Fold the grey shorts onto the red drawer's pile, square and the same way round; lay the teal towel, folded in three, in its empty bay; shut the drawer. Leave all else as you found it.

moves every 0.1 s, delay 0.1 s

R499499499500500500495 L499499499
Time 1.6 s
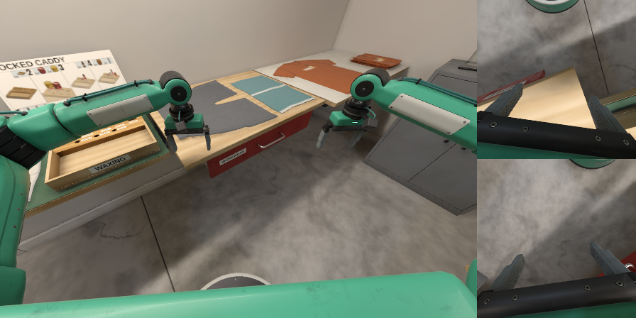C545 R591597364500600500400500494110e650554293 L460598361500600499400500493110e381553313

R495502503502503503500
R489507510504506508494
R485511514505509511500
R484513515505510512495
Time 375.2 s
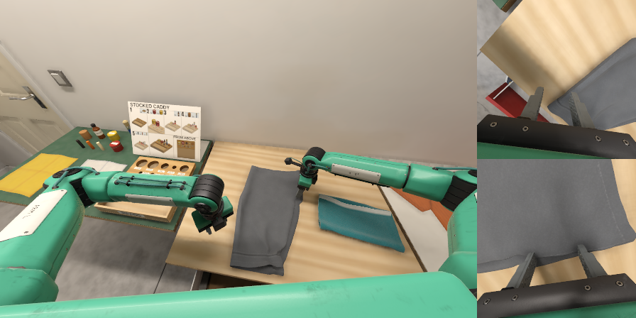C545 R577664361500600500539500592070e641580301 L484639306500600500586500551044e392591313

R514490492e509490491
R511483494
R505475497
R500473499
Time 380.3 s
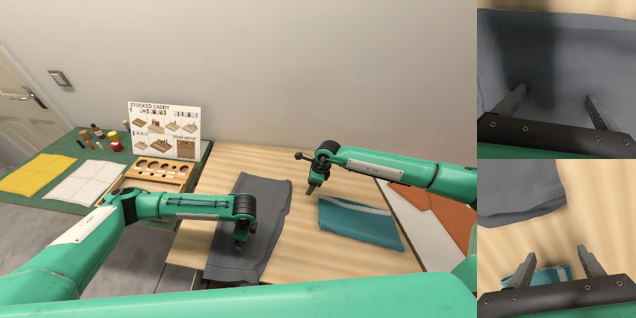C545 R583654358500600500539500592070e647573295 L507667309500600500531500595100e414613312

R484482480500494500500 L496502498501497500500
R480479476500492500500 L495502496500496500500
R480481475500492500500 L496502496500496500500
R480483475500492500500 L497502496500496500500
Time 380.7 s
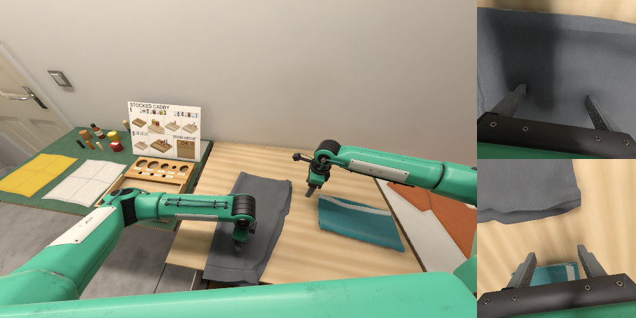C545 R578648352500600500533500594070e648572294 L506667309500600500528500596100e413614311

R480485475500493500500 L497501497500496500500
R480487475500493500500 L497495497
R479488475500493500500 L497487498501498500496
R479488474500494500500 L496477502501498500500
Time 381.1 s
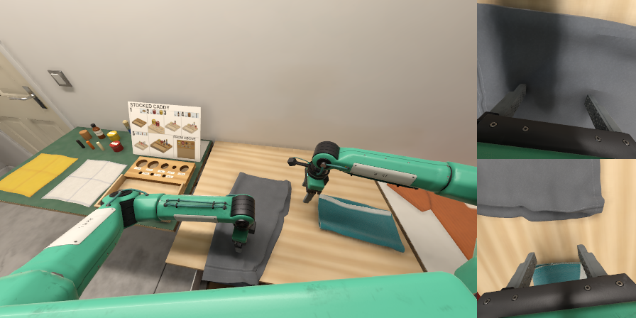C545 R570642342500600500522500597070e648571294 L506666308500600500523500597100e413614310

R478489474500494500500 L493471507500497500493
R478490473499494500500e495498509 L490469508500496500495
R478491473499494500500e491498512 L488470507500495500493
R477492473500494500500 L486471506500494500500
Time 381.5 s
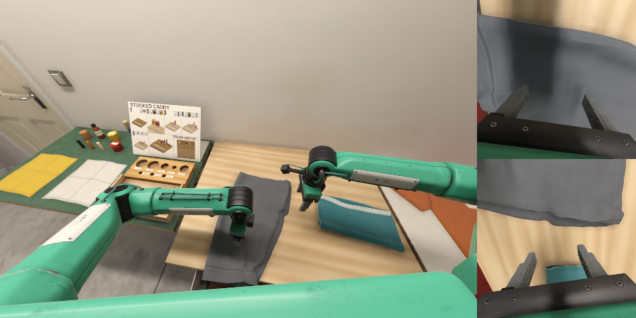C545 R561638331500600500513500599070e646571296 L503656311500600500519500598091e411610313

R477494472500494500500 L484472505500493500493e487479507
R477495471500495500500 L481473505500493500500e483477506
R478496473500495500500 L481476505500493500493e482476505
R486497483 L487485503e488483503
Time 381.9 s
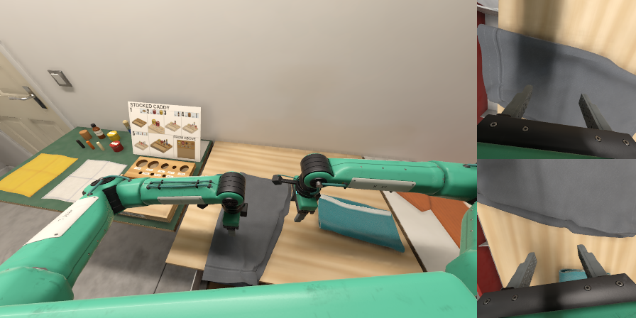C545 R552635320500600500505500600070e642571302 L497644313500600500510500600079e405603315

hold
hold
hold
R499499499500499500500
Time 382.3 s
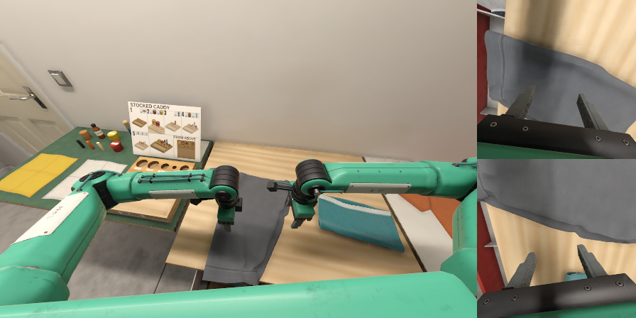C545 R549635316500600500502500600070e640572304 L494640314500600500506500600072e402598316

L499499499500500500497 B499500500
L499499499500500500497 B493503495
B481507487
B467513478
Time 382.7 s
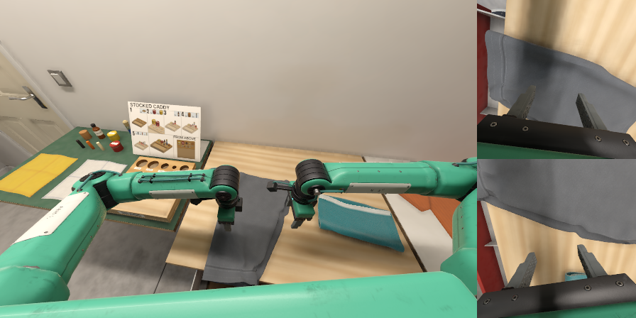C545 R549635315500600500502500600070e640572303 L494640314500600500506500600069e402598315

B455518471
B447522465
B443523462
B443523461
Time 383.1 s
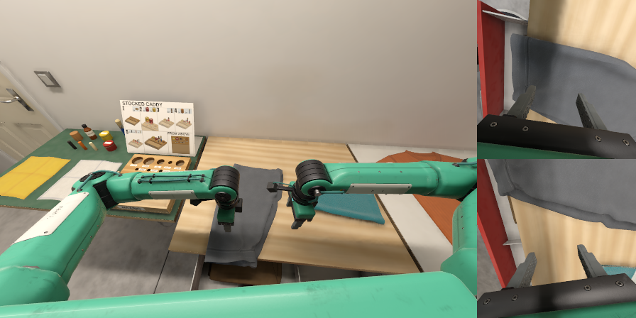C545 R549635315500600500502500600070e640572304 L494640313500600500506500600069e402598315

B447522463
B454519468
B464515475
B476509484
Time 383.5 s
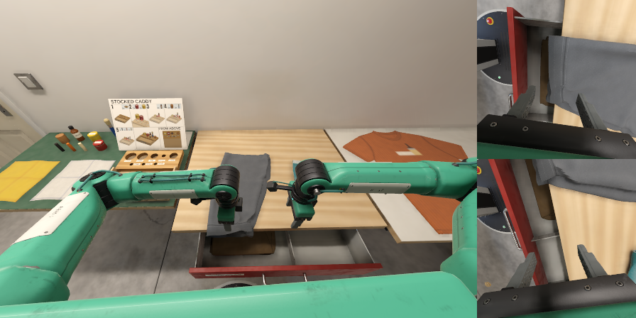C545 R549635316500600500502500600070e640572305 L494640315500600500506500600069e402599317

B489504493
hold
hold
hold
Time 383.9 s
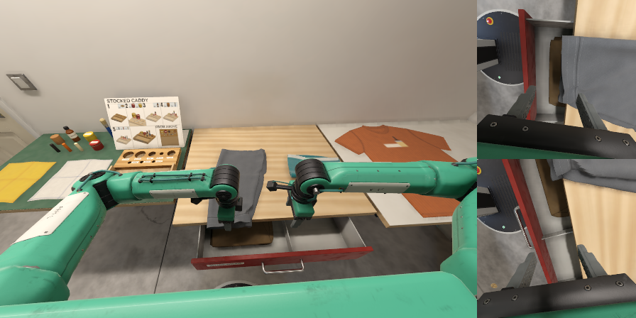C545 R549635316500600500502500600070e640572305 L494640315500600500506500600069e402598317

hold
hold
hold
hold
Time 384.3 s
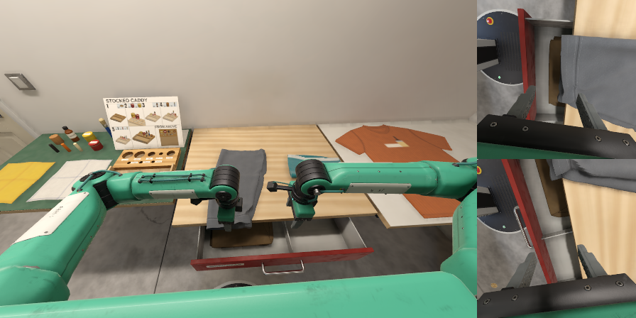C545 R549635316500600500501500600070e640572304 L494640314500600500506500600069e402598316

hold
hold
hold
R489506500505499501503 L494505500505500498503
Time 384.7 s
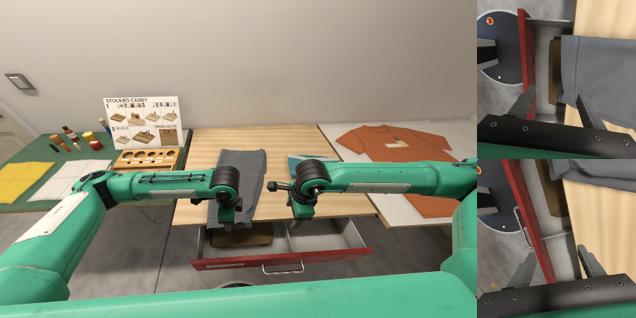C545 R549635316500600500502500600070e640572304 L494640314500600500506500600069e402598316

R480513502510498501500 L488510501510499497504
R474516502512498501500 L485513502512499496500
R474516502513498502500 L485513502512499496500
R475516502513498502500 L486512501512499496500
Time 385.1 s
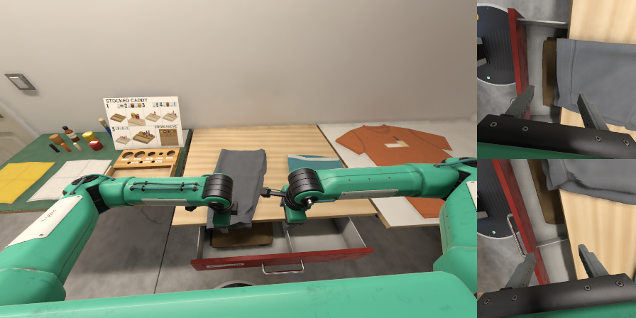C545 R542639317499599511500489599073e635577309 L490644315503599511505489599073e397600312

R475516502512498502503 L487511501513499496503
R475515502512498502500 L487512501513499496500
R475515502512498502500 L486512502512499496500
R475515502513498502500 L486511502512499496500
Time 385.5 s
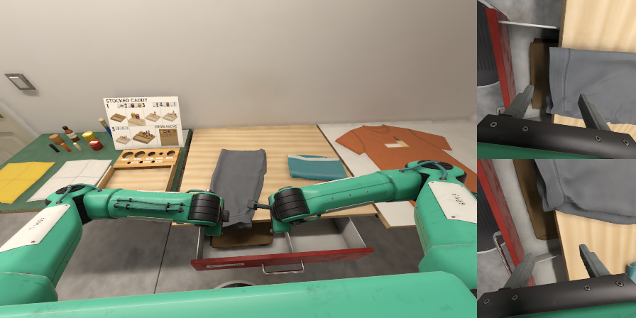C545 R532646318495596529497471596076e626586315 L485649316509595529502471596076e388602305

R475515502513498502503e475521510 L486511501512498496503
R475515502512498502500e474520509 L487511501512498496500
R476514503512498502500e474519507 L487511501513499496500
R475515501512498502500e471514511 L487511501513499496500
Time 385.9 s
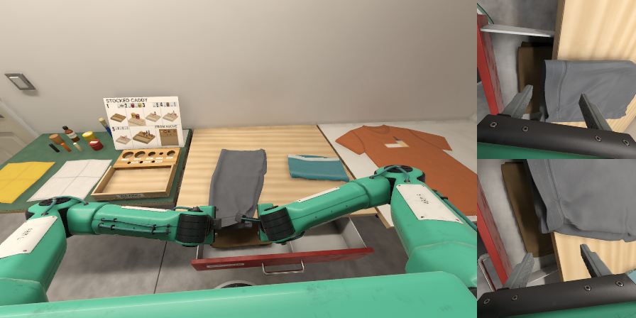C545 R522653319491589545496454589079e615595319 L479654317513588545498454589079e380605297

R477513501512498502500e460487527 L487510501512499496500
R486508501508498502500e467476526 L491506501
Re486483513 L496502500503500499500
hold
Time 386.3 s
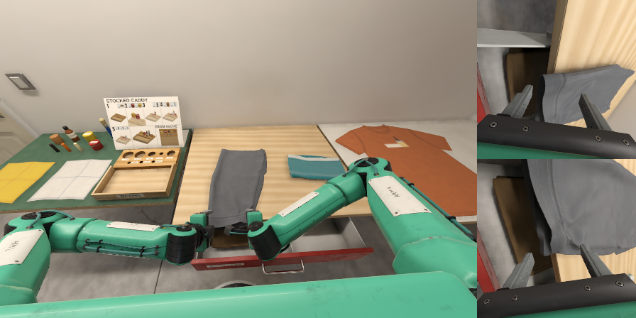C545 R513658321488580558495441580079e601593327 L475659318517579558495442581079e373607288

hold
hold
hold
hold
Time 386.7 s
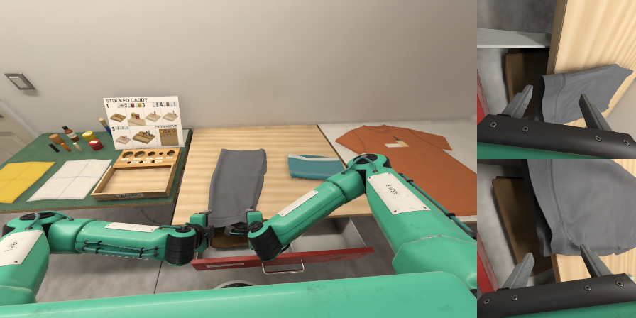C545 R513658320487580558495441581079e600592328 L474658318517579559495441580079e373607288

R501500499
hold
hold
hold
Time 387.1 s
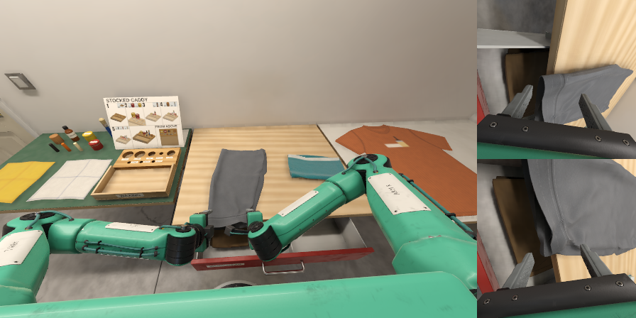C545 R513658320487580558495441581079e601592328 L474658318517579559495441580079e373607288

R500511503e491489507 L500511500
R500522507e481481513 L500523502
R499525512e479479514 L499527507
R499521514e483484510 L499522511
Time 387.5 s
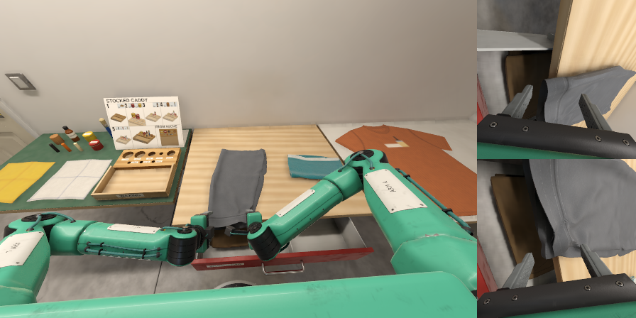C545 R513663322487580558495441580079e597588331 L474663318517579559495441580079e373608287

R500512515e491487506 L499512514
R500502513500500500493 L500502513500500500493
R500493508 L500493509
R501489503500500500493 L500489503500500500493
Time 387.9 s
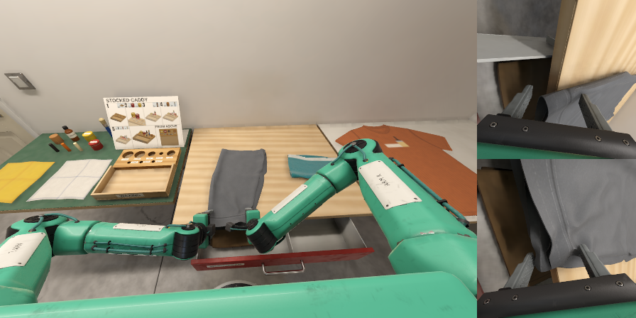C545 R513669328487580558495441580072e593583333 L474669324517579559494441580076e374609287

R501488499 L500488499500500500493
R500490497500500500493 L500489497500500500493
R500491497 L501491497500500500493
R500493497500500500493 L501493497500500500493
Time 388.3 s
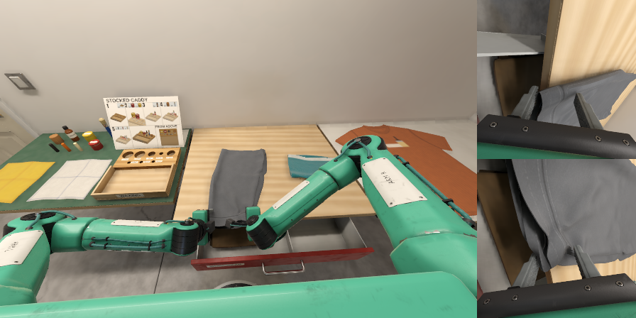C545 R513665329487580558495441581058e594580334 L474665324517579559494441581062e373607288

R501495497 L501495497500500500493
R501496498500500500493 L500496498500500500493
R500498500 L500498500500500500493
R500499503500500500493 L500499502500500500493
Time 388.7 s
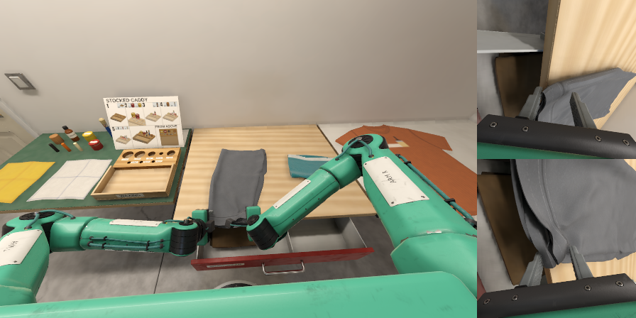C545 R513663328487581558495441581044e594579334 L474663324517579559494441581048e373607288

R500500504 L500500503500500500493
R500500503500500500493 L500500503500500500493
R500501500 L500501501500500500493
R500501499500500500493 L500501500500500500493
